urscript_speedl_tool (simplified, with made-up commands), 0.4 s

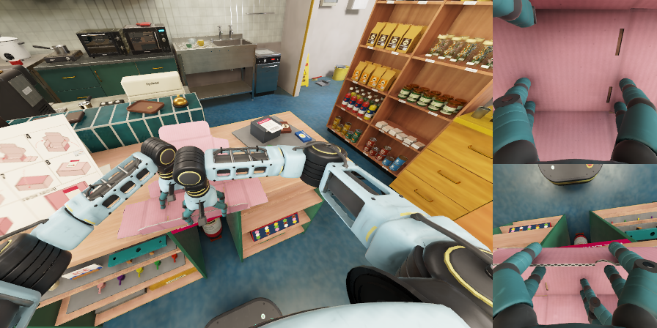R -124 476 259, -1 100 5, -96 0 -26, 87, tips 19 -51 131, 19 52 131, -19 51 131, -19 -51 132. L -234 512 337, 0 100 1, -96 0 -27, 112, tips 19 66 131, 19 -66 131, -19 -66 131, -19 66 131. Base. Head -20 45. Camera 1386, 0 71 71, 100 0 0

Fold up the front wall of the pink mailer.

right: speedl(in_tool([-0.004, -0.001, 0.067, -0.01, 0.06, -0.01]), a=5)
right: rq_move(58)
right: set_thumb([0.000, 0.000, 0.000])
right: set_index([0.000, 0.000, 0.000])
right: set_middle([0.000, 0.000, 0.000])
right: set_ring([0.000, 0.000, 0.000])
left: speedl(in_tool([0.000, 0.000, 0.000, 0.00, 0.00, 0.00]), a=5)
left: rq_move(0)
left: set_thumb([0.000, 0.000, 0.000])
left: set_index([0.000, 0.000, 0.000])
left: set_middle([0.000, 0.000, 0.000])
left: set_ring([0.000, -0.002, 0.002])
set_base([0.000, 0.000, 0.000])
set_head([0.00, 0.00])
